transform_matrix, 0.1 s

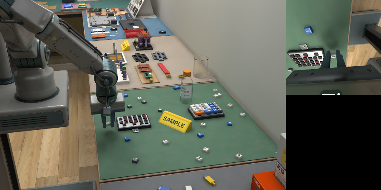R 308 -198 34, 0 28 -96, -100 1 0, 16. Base. Camera 249 -1245 652, 15 88 -44, 98 -18 -2
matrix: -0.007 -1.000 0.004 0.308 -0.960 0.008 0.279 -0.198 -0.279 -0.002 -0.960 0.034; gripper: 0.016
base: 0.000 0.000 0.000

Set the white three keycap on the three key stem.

matrix: -0.008 -1.000 -0.001 0.304 -0.955 0.007 0.298 -0.200 -0.298 0.003 -0.955 0.020; gripper: 0.011
